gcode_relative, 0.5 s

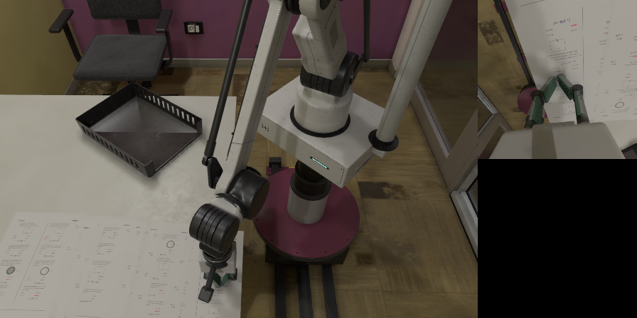R 612 152 761, 0 0 -100, 67 -74 0, 6. Base. Camera 826 453 1623, -45 -48 -75, -71 70 -2

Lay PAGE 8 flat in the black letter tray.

G91 G1 X-0.7 Y0.7 Z0.0 A-0.2 B-0.2 C0.5 S8.0
